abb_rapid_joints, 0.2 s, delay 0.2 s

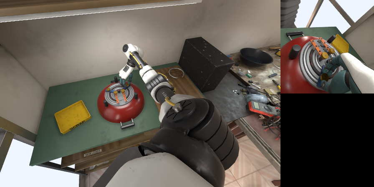R joints 39 38 56 67 -104 -94, 470 -450 133, 1 0 -100, 16 99 0, 16, tips 15 32 124, 24 62 125, 6 63 125, -10 42 56, -22 42 51. Torso joints 455. Base. Head -51 51. Camera 40 -65 732, 40 -49 -78, -78 -63 0
MoveAbsJ [38.8,37.7,55.7,66.6,-104.1,-93.5], vmax, fine, tool0;
g_MoveTo 16.0;
Set_thumb [14.9,31.6,123.6];
Set_index [23.9,62.5,125.1];
Set_middle [6.3,62.8,124.5];
Set_ring [-10.3,41.8,56.1];
Set_little [-21.9,41.7,51.2];
Set_torso [455.0];
Set_base [0.0,0.0,0.0];
Set_head [-51.0,50.9];

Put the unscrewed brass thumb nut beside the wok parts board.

MoveAbsJ [40.6,36.9,54.0,64.7,-106.1,-95.7], vmax, fine, tool0;
g_MoveTo 1.5;
Set_thumb [16.6,46.3,119.2];
Set_index [22.4,55.3,122.6];
Set_middle [6.2,56.0,121.8];
Set_ring [-10.5,42.1,55.7];
Set_little [-21.2,40.8,51.9];
